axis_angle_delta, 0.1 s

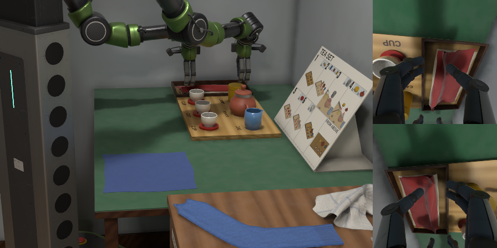R 733 -162 83, 6 7 -100, -66 -74 -9, 43, tips 0 -31 145, 12 30 147, -12 30 147. L 578 -26 77, 6 6 -100, 66 74 9, 44, tips 0 31 146, 12 -30 146, -12 -30 147. Base. Camera -1147 -1456 763, 72 60 -36, 64 -76 2

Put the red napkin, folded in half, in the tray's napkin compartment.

right position: 0.0 0.0 0.2; rotation: -0.35 0.92 0.18 0.1; gripper: 4.4; thumb: 0.0 0.0 0.0; index: 0.0 0.0 0.0; middle: 0.0 0.0 0.0
left position: 0.0 -0.1 0.2; rotation: -0.43 0.90 -0.01 0.1; gripper: 4.4; thumb: 0.0 -0.1 0.0; index: 0.0 0.0 0.0; middle: 0.0 0.0 0.0
base: 0.0 0.0 0.0
